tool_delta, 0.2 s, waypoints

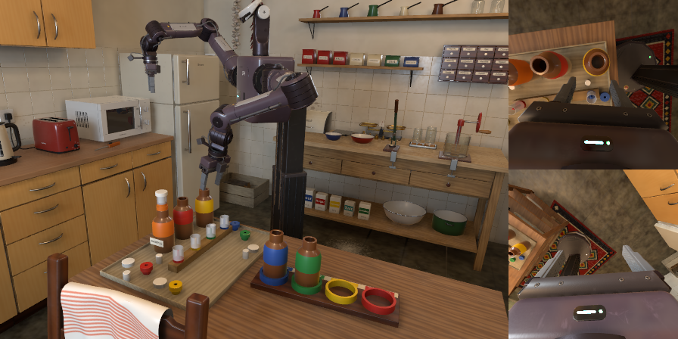R -495 151 1777, 0 100 0, -33 0 94, 110. L -155 456 1281, -22 96 19, 65 -1 76, 64. Base. Camera 646, 1 29 96, 100 -3 0

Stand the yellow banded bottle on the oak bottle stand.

R501501500500500500500 L523507507498500506500 B500500500
